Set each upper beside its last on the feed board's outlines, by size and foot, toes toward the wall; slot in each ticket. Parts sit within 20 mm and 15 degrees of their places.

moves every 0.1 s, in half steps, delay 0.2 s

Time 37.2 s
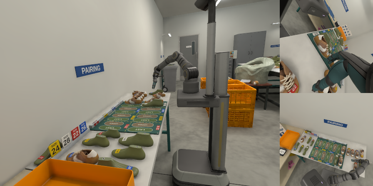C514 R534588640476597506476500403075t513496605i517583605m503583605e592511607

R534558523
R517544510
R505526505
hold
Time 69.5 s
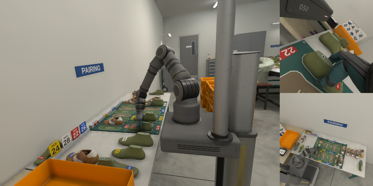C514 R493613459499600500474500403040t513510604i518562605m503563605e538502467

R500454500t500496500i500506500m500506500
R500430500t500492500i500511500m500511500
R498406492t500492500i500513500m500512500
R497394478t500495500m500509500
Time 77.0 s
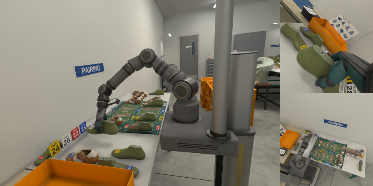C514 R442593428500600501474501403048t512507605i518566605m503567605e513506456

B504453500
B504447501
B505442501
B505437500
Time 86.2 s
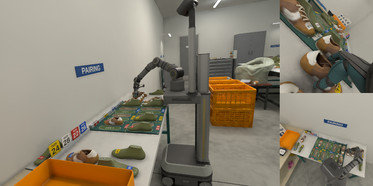C514 R481613624500600500469500405063t513501605i518577605m503577605e545520628

Rt500504500i500495500m500495500
Rt500504500i500495500m500495500
Rt500501500i500495500m500498500
Rt500499500i500495500m500501500
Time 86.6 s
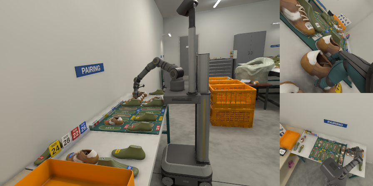C514 R481613624500600500469500405053t513505605i518571605m503571605e545520628

Rt500504500i500498500m500499500
Rt500511500i500496500m500497500
Rt500516499i500493499m500495499
R500498500
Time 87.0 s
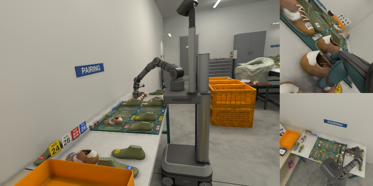C514 R481613624500600500469500405051t513505605i518568606m503569605e545520628

R500488500t501515499i500491499m501494499
R500474500
R500448500
R499424496
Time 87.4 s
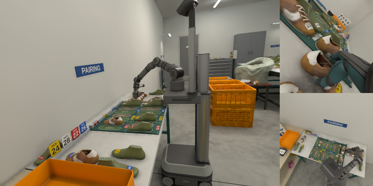C514 R481612624500600500469500405048t513507605i518568605m503569605e545520628

R495404481
R490396459
R481408429
R472428402
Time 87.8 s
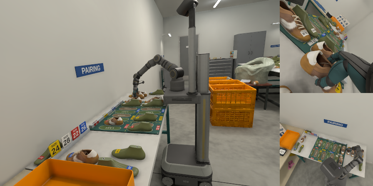C514 R481601623500600500469500405048t513507605i518568605m504569605e547514626

R466454379500498500500
R464474369
R462488363
R462494363498498500500
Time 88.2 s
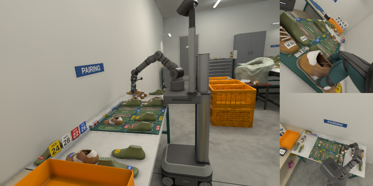C514 R476590608500600500469500405048t513507605i518568605m504569605e548505619

R462496363
R462498363500496500500
R462500363
R462500361t502514499m499494499
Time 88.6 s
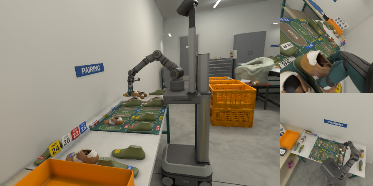C514 R470589586500600500470500404048t513507605i518568605m504569605e544503612

R462498361498498500500
R464498361498498500500
R464498363
R464500363500498500500
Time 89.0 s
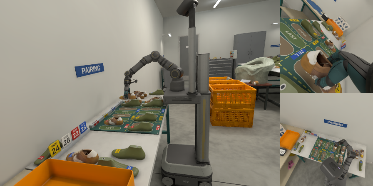C514 R464589563500600500472500404048t514507605i518568605m503569605e537505603

R463502365
R464504369500498502500
R467510382
R473514399499498502500
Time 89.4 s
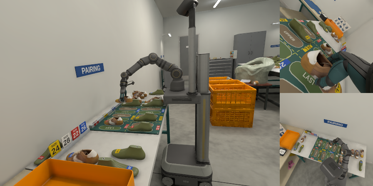C514 R458589541501600500473501404048t514507605i518567605m503569605e530509593

R481518429
R489518455
hold
R498506492t500515498m501495499
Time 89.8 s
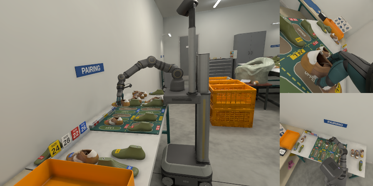C514 R453591526500600500474500403048t514507605i518567605m503569605e524516583

hold
hold
R500498502
hold
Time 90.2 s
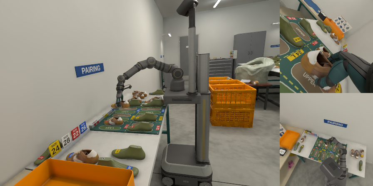C514 R453593524500600500474500403048t514507604i518568605m503569605e523518581

hold
hold
R501498504
Rt499514499i499491499
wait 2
R500506502
R500520502500500498500
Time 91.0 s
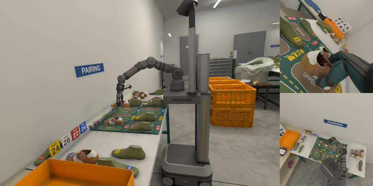C514 R453593524500600500474500403048t513507604i518568605m503569605e523518581

R500542502
R499560502500498498500
R500570502
R500568502
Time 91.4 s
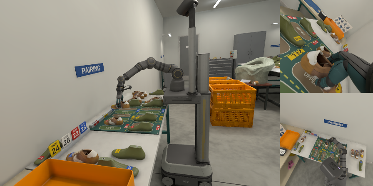C514 R453595524501600500474500403048t513507604i518567605m503569605e522519581

R500560502500500500500
R500548502
R500534502
R500522500
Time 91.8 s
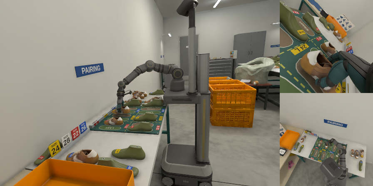C514 R453606524501600500475500403048t513507604i518567605m503569605e520526581

R500512500
hold
hold
hold
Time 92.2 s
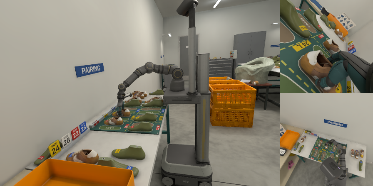C514 R453611524501600500475500403048t513507604i518567605m503569605e519529580

hold
R500496502t501507500i500496500m500497500
Rt501500500i500499500m500499500
Rt500499500i500501500m500501500
R502496501t500499500i500502500m500502500
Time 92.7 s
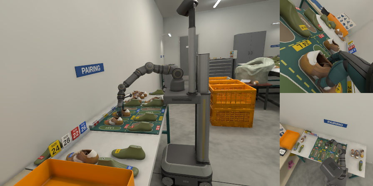C514 R453612524501600500475500403049t513507604i518568605m503569605e519529580

R502488501t499499500i500503500m500503500
R500474502t500498500i500503500m500503500
R500448502t500496500i500506500m500505500
R501422506t500498500
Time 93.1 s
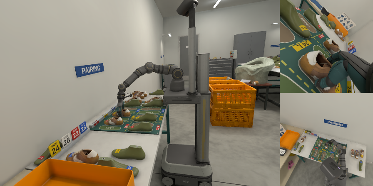C514 R453611524501600500475500403053t513505604i518570606m503571605e519528580

R511402520m500503500e527432510
R524394539
R541408568
R556428593
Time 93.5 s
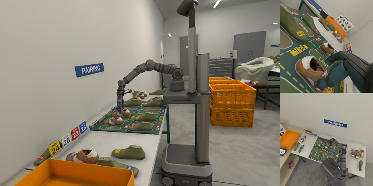C514 R453601524501600500475500403061t513502604i518576606m503576605e521522581

R568454611
R573474620
R575488624
R576496626
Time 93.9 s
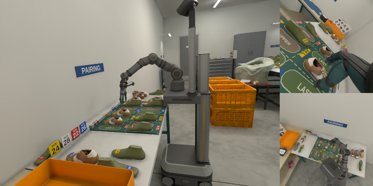C514 R461588537501600500474500403061t513502604i518576606m503576605e530508590

R578500625
R578502625
R578502625
R578500625
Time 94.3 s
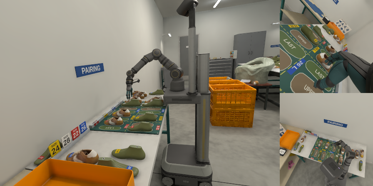C514 R473587556501600500474500403061t513502604i518576606m503576605e541500600

R576500626
R575500624
R575500624500498500500
R575500624
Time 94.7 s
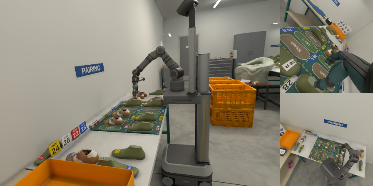C514 R485587576501600500474500403061t513502604i518576606m503576605e552495607

R575500624
R575500624
R575500624
R575500624
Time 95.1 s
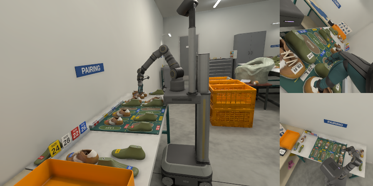C514 R497587596500600500475500403061t513502604i518576606m503576605e561492610

R575500624
R575500624
R575500624
R575500624
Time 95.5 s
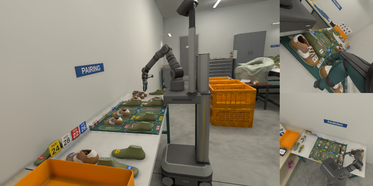C514 R509587616500600499475500403061t513502604i518576606m503576605e567492614

R575500624
R575500624
R575502624
R575504622
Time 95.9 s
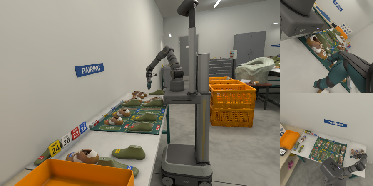C514 R522587636500600499475499403061t513502604i518576606m503576605e572495619

R575512620
R571522614
R559538599500498500500
R548550577
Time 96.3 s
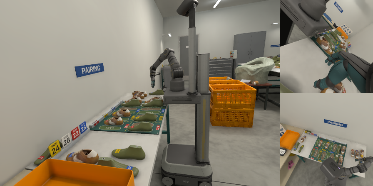C514 R534587655500600499475499403061t513502604i518576606m503576605e575501627

R528550549
R514540525502500500500
R504524509
hold
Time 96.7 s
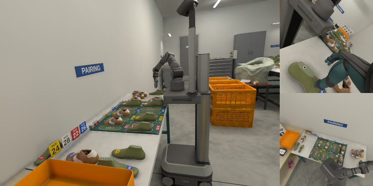C514 R542594669500600499476499403061t513502604i518576606m503576605e576510635

hold
hold
hold
hold
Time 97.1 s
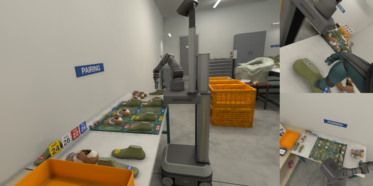C514 R543597670500600500476500403061t513502604i518576606m503576605e576512636

hold
R498500499
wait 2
R498508499
R498518499
R498536499500502500500
R498550499
R498560499
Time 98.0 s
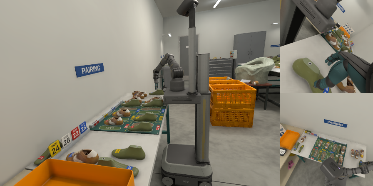C514 R543599670500600500476500403061t513502604i518576606m503576605e576512636

R498560499
R498554500
R498546500
R500534500
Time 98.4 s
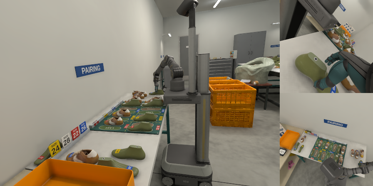C514 R543608670500600500475500403061t513502604i518576606m503576605e575517639

R500522500
hold
hold
hold
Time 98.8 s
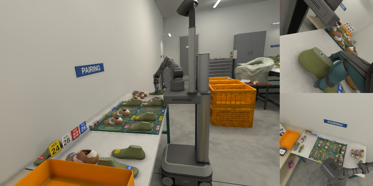C514 R542614670500600500475500403061t513502604i518576606m503576605e575521640

hold
Rt500506500i500496500m500495500
hold
Ri500496500m500495500
Rt500499500i500496500m500495500
Ri500496500m500495500
